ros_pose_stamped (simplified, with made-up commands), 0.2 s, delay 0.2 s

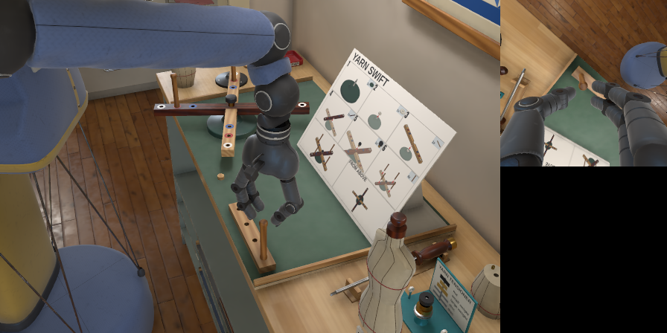R 711 -383 149, -7 -1 -100, -87 48 6, 26, tips 0 -25 176, 15 23 178, -15 24 178. Camera 760 -1192 862, -8 80 -60, 100 8 -2
pose: {position: {x: 0.7111, y: -0.3831, z: 0.1491}, orientation: {x: 0.508, y: -0.861, z: -0.016, w: 0.032}}
gripper: {position: 0.0261}
thumb: {thumb_x: 0.0000, thumb_y: -0.0251, thumb_z: 0.1763}
index: {index_x: 0.0152, index_y: 0.0233, index_z: 0.1776}
middle: {middle_x: -0.0152, middle_y: 0.0238, middle_z: 0.1777}

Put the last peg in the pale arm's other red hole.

pose: {position: {x: 0.7113, y: -0.3834, z: 0.1028}, orientation: {x: 0.508, y: -0.861, z: -0.016, w: 0.031}}
gripper: {position: 0.0219}
thumb: {thumb_x: 0.0000, thumb_y: -0.0214, thumb_z: 0.1753}
index: {index_x: 0.0152, index_y: 0.0217, index_z: 0.1776}
middle: {middle_x: -0.0152, middle_y: 0.0223, middle_z: 0.1777}
